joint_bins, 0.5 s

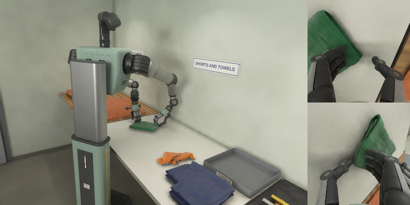R joints 70 22 -117 41 -67 46 -23, 506 -218 31, -41 43 -80, -55 59 59, 31, tips 0 -25 145, 23 24 146, 0 24 146, -23 24 147. L joints 69 9 -102 75 -68 -14 30, 484 -3 37, -2 -5 -100, 57 82 -5, 67, tips 0 43 145, 23 -42 147, 0 -41 146, -23 -42 147. Torso joints 865. Base. Camera -1009 -755 722, 89 35 -30, 37 -93 5

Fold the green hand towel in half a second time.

128 131 133 135 126 124 130 64 128 128 128 128 128 128 128 128 128 128 128 128 128 128 128 128 128 128 128 136 128 128 128 128 128 128 128 128 128 128 128 128 128 128 128 128
